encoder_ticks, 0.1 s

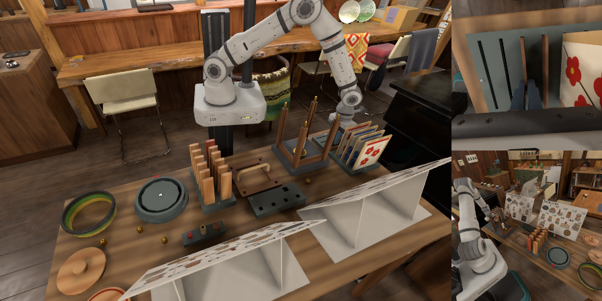R joints -66 49 99 -4 31 -37, 296 511 36, 4 1 -100, 96 27 5, 4. Torso joints 544. Base. Camera 1044 -35 693, -74 4 -67, 7 100 -2
1297,2601,3172,2005,2399,1631,4,544,0,0,2048

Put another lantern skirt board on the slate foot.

1297,2599,3173,2005,2401,1631,0,544,0,0,2048
